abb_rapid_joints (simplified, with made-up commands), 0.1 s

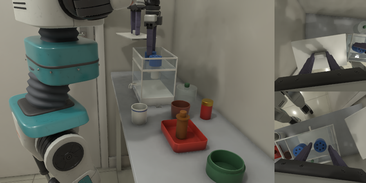R joints 102 2 -100 72 -76 84 120, 484 41 209, 0 0 -100, 78 62 0, 72. L joints 112 37 -110 73 -71 90 -160, 554 262 271, 0 0 -100, -23 -97 0, 49. Torso joints 390. Base. Camera -216 -767 420, 57 74 -37, 80 -60 2
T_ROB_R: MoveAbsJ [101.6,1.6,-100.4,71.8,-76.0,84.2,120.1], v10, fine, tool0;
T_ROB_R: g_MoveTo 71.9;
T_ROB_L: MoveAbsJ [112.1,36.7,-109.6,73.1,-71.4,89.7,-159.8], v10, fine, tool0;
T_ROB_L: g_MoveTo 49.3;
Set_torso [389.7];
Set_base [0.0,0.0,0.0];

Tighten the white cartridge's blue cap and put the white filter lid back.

T_ROB_R: MoveAbsJ [104.7,4.0,-98.4,74.5,-74.0,87.0,120.1], v300, fine, tool0;
T_ROB_R: g_MoveTo 111.9;
T_ROB_L: MoveAbsJ [112.3,35.7,-108.9,75.5,-71.2,89.5,-157.4], v100, fine, tool0;
T_ROB_L: g_MoveTo 39.3;
